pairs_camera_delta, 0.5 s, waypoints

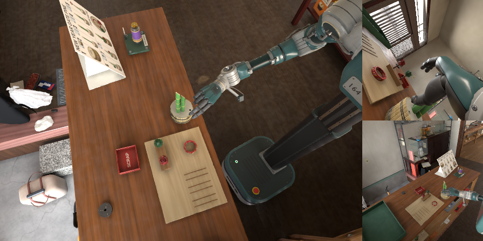R 59 -37 942, -72 59 35, -22 28 -93, 76, tips 15 2 124, 24 92 125, 6 92 125, -10 40 66, -22 39 60. Base. Camera 968, 1 -41 -91

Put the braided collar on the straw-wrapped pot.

position x=-1 y=+59 z=-1 rotation rx=-13.1 ry=+32.3 rz=+0.2 grip=+1 thumb thumb_x=+0 thumb_y=+1 thumb_z=+0 index index_x=+0 index_y=+0 index_z=+0 middle middle_x=+0 middle_y=+0 middle_z=+0 ring ring_x=+0 ring_y=+0 ring_z=+0 little little_x=+0 little_y=+0 little_z=-1
